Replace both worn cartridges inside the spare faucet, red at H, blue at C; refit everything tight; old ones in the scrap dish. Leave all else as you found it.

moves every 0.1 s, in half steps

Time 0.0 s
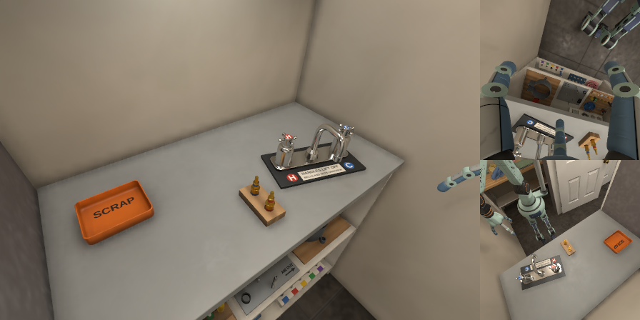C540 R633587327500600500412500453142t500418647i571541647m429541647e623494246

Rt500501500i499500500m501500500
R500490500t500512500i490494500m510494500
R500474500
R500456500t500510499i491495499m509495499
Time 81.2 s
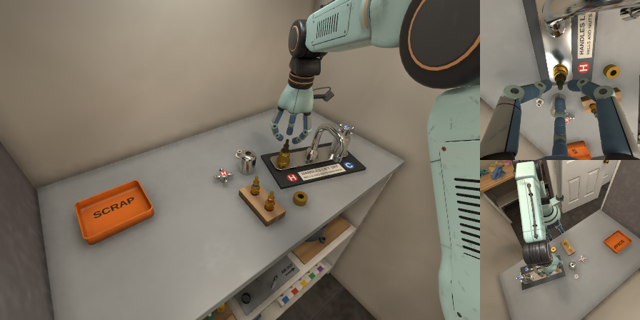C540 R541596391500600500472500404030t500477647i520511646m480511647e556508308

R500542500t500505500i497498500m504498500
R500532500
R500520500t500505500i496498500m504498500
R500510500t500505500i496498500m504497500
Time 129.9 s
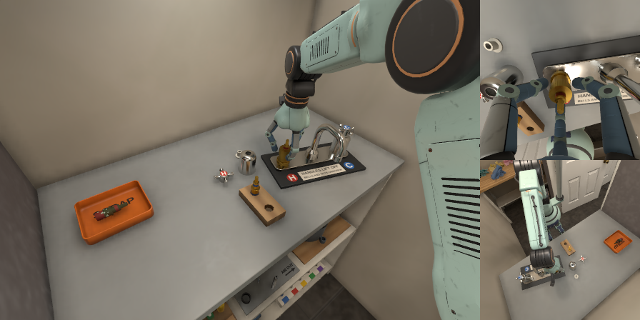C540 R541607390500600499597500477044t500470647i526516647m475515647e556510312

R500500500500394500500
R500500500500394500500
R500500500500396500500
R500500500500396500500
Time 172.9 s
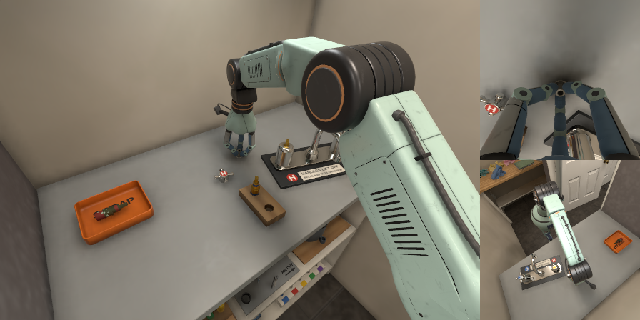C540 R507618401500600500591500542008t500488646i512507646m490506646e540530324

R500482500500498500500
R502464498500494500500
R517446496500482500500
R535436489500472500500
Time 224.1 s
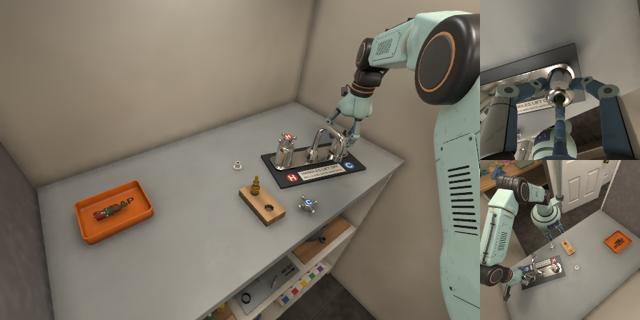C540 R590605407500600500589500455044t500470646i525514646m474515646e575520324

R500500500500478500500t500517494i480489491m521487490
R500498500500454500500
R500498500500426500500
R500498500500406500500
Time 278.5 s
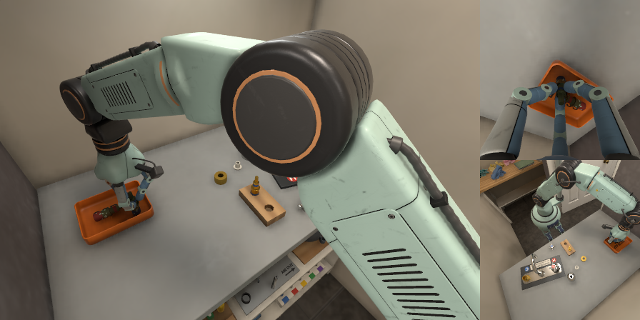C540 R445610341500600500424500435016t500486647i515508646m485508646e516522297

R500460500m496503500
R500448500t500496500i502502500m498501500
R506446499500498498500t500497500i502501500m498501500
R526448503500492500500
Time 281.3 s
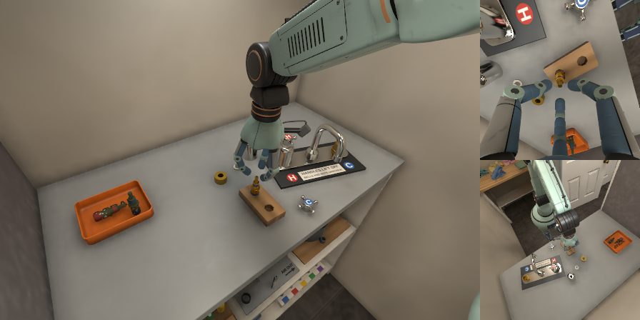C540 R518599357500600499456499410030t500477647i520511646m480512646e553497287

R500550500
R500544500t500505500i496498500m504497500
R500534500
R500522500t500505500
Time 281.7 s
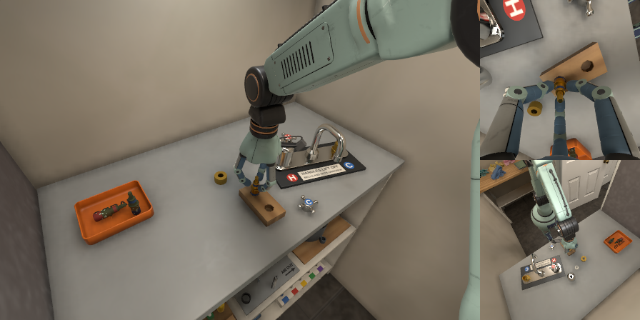C540 R518608357500600499456499410023t500481647i517510646m483510647e551499291

Rt500505500i496498500m504498500
R500502500t500505500i496498500m504498500
Rt500505500i496498500m504498500
Rt500505500i496498500m504498500
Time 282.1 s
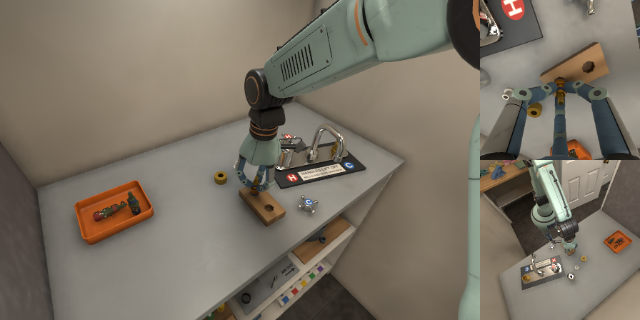C540 R518609357500600499456499410014t500486647i513508647m486508647e551499291

Rt500501500i498499500m504497500
Rt500505497i494496496m507496496
Rt500514492i483490489m517490489
Rt500522487i474485481m526485480
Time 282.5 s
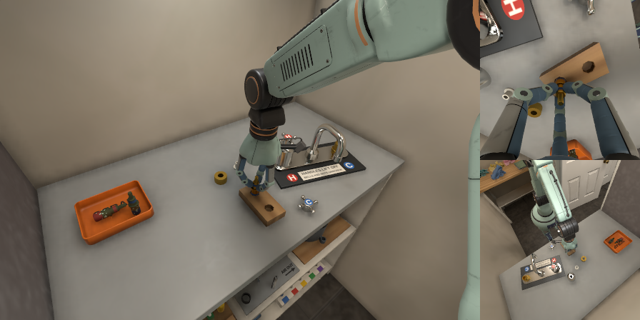C540 R518609357500600499456499410010t500488646i512507646m488507646e551499291

Rt500522486i473484480m527485479
hold
R500496500
R500482500
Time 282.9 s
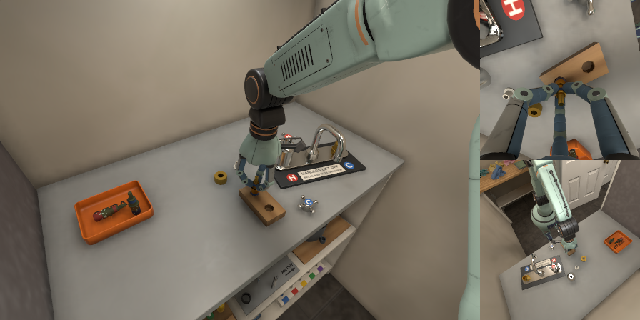C540 R518608357500600499456499410009t500489646i512507646m488507646e551499291

R500466500
R503456503
R513448507
R532436521
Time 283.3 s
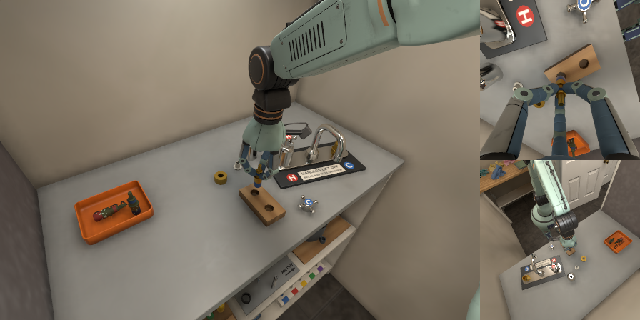C540 R520598358500600500456499410009t500489646i512507646m488507646e553497288

R552428536
R566430547
R571434552
R575438553
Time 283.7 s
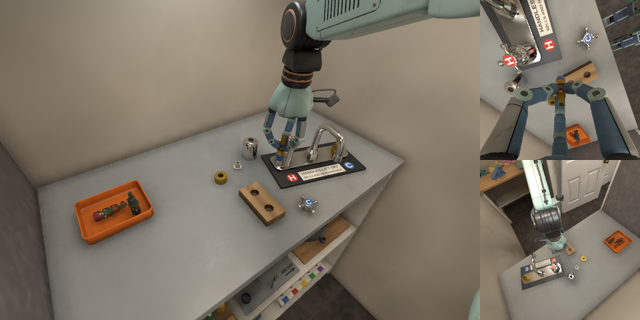C540 R534582368499600499456499410009t500489646i512507646m488507646e557496288

R579444554
R580450556
R580454558
R584460559
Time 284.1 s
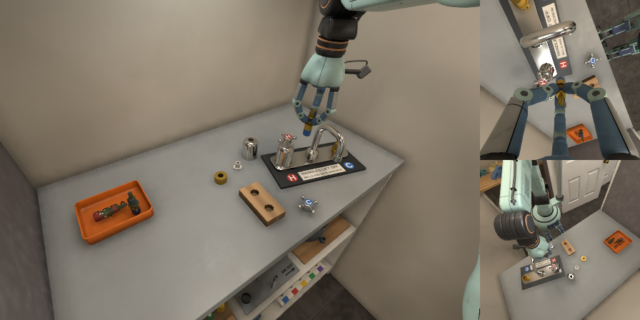C540 R552571381499600499455499410009t500489646i512507646m488507646e560498294

R586466559
R587474562
R589484564
R589500562
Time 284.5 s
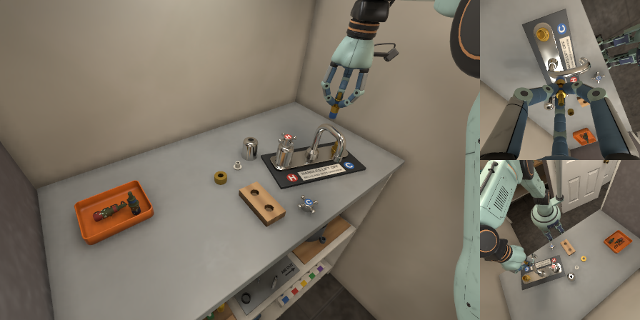C540 R571567394499600499455499410009t500489646i512507646m488507646e566505306

R587518562
R578544556502498498500
R564566546
R546584532
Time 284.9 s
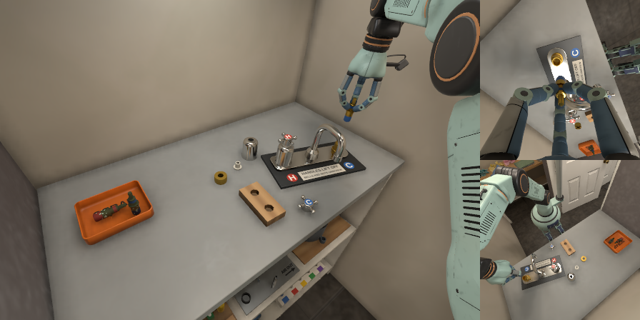C540 R587578405500600499456499410009t500489646i512507646m488507646e574514319

R526590520
R512574509
R503546503
R498522500
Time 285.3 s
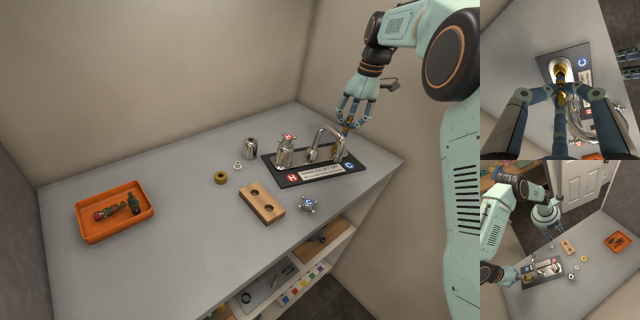C540 R590592407500600500456500410009t500489646i512507646m488507646e575518322

R498510500
R500504500
hold
Rt500520488i474485480m527486479
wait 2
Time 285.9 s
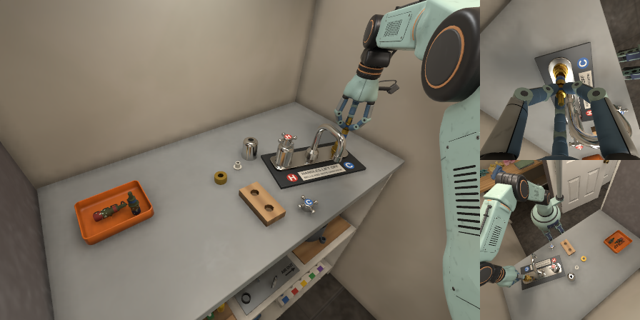C540 R590593407500600500456500410009t500489646i512507646m489507646e575518322

R500502500
R500506498
R500510498
R500510500
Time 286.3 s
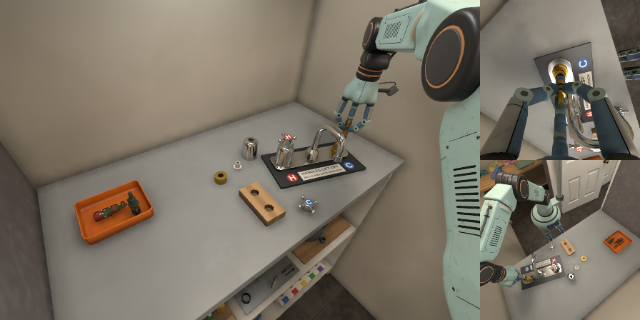C540 R590594407500600500456500410009t500489646i512507646m489507646e575518322

R500510500
R500510500
R500512500
R500512500
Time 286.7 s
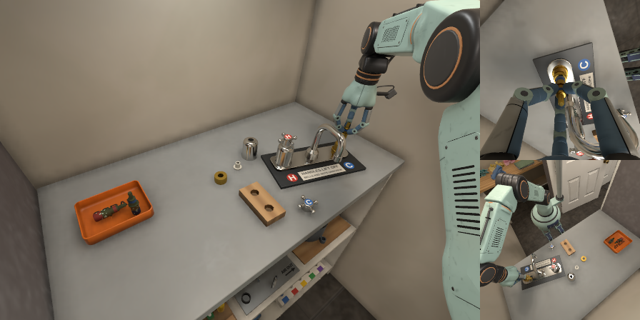C540 R590596407500600500456500410009t500489646i512507645m489507646e575518323

R500510500
R500514500
R500518500
R500520500
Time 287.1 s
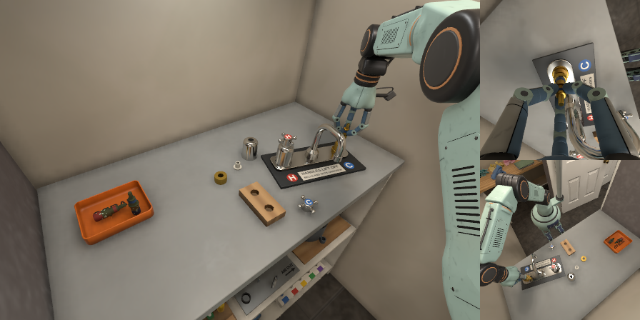C540 R590598407500600500456500410009t500489646i512507645m489507645e575518323

R500520500
R500522500
R500524502
R500524500
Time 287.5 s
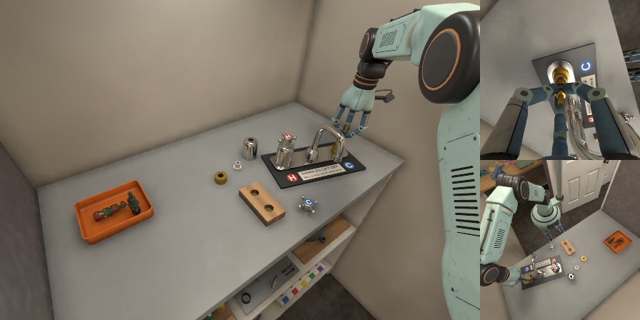C540 R590600407500600501456501410009t500489646i511507645m489507645e575519323

R500524500
R500524500
R500524500
R500524500
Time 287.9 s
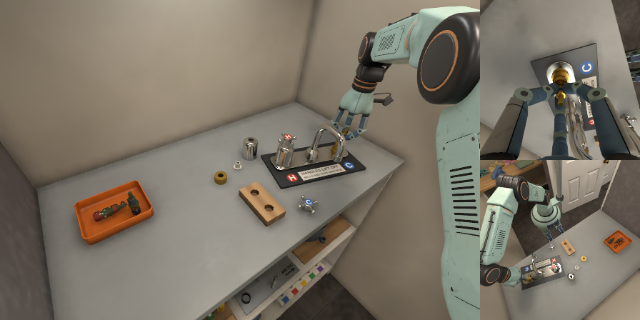C540 R590602407500600500456500410009t500489646i511507645m489507645e575519323

R500524500
R500524500
R500524500
R498524500
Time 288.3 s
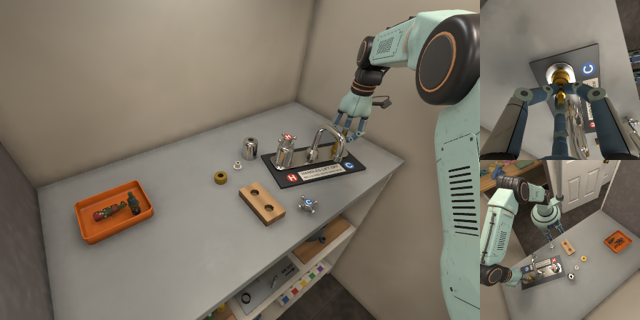C540 R590604407500600501456501410009t500489645i511507645m489507645e575520324

R498526500t500521487m526485481
R500530500
R500502502500500500500
R500500502498500500500
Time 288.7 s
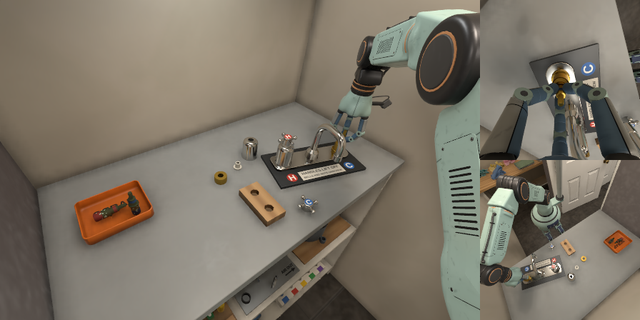C540 R590604407500600501456501410009t500489645i512507645m489507645e575520324

hold
hold
R500504500
hold
R500500500
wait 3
R500502500t500519489i476486483m524486483
R500504500500500502500t500509496i489493494m512493494
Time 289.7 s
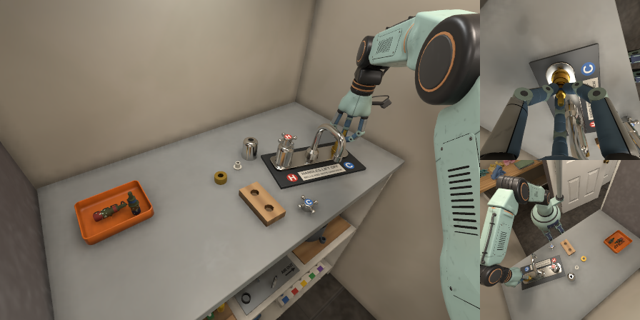C540 R590604407500600500456500410009t500489646i511507645m488506645e575520324

Rt500499500i500500501m500500501
R500500500t500498500i502501500m498501500
R500484500t500496500i503502500m497502500
R500464500t500493500i505503500m495503500
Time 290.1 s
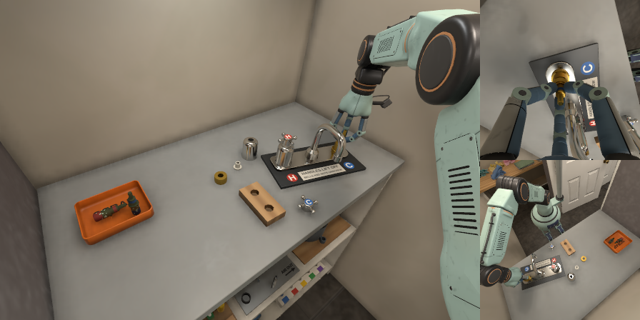C540 R590603407499600500456500410015t500486646i514508646m486508646e575519324

R500446498t500493500i506503500m495503500
R497438497t500493500i506503500m495503500
R487428495t500486500i512507500m489507500
R471424490i510506501
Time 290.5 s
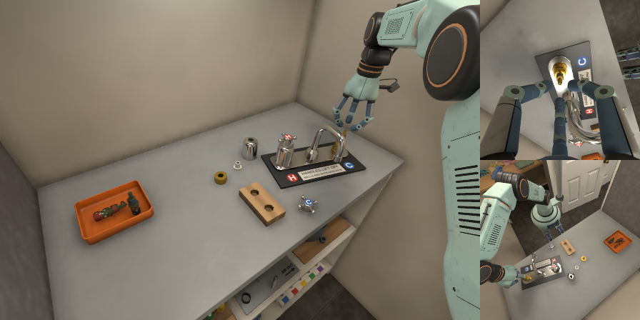C540 R589591407499600500456500410029t500478646i520511646m481511646e575517321

R445434478
R422450471
R409470466498502500500m498501500
R404486463
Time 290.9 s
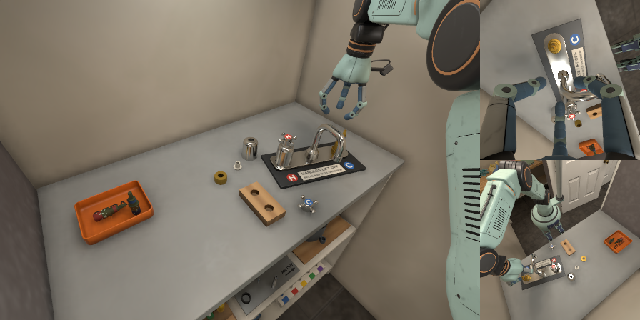C540 R573578401500600500456500410049t500467646i529516647m472516646e568510314

R402498463
R402504463
R401512465
R401518465
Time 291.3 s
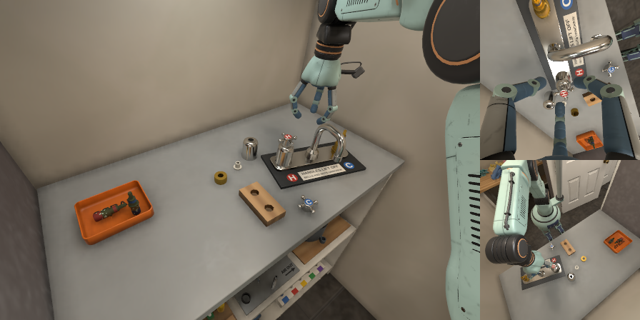C540 R551579393500600500456500410050t500467646i529516647m471517646e560506307

R403522465
R404524463
R406528464
R407530466
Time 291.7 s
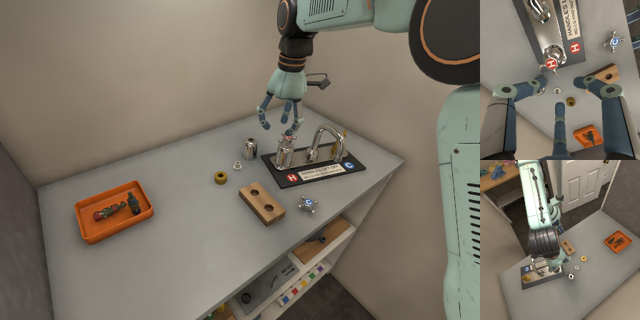C540 R530584385500600500456500410050t500467646i529516647m471517646e554505303

R407534466
R407538466
R409542466
R413546469
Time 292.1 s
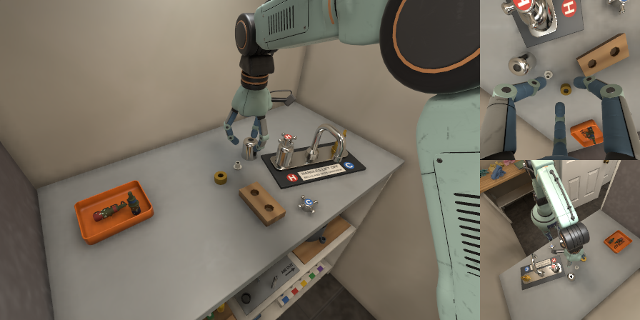C540 R510592377500600500456500410050t500467646i529516647m471517646e547506302

R420552471
R430556473
R456548485
R479534493
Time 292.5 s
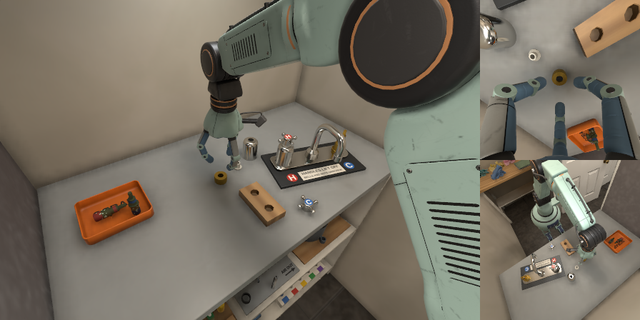C540 R495603372500600500456500410050t500467646i529516647m471517646e540510304

R494520499
R500510500
hold
hold
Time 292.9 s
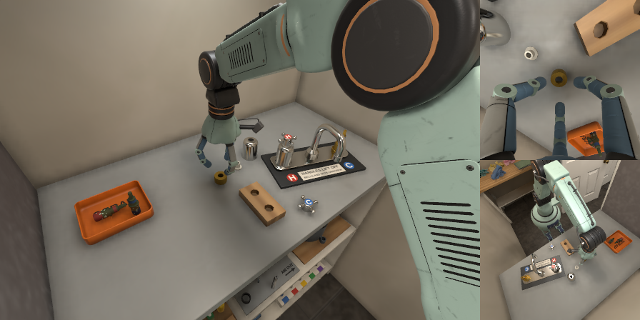C540 R495606372500600500456500410050t500467646i529516647m471517646e539511304

hold
R502520502
R501540504
R499548504
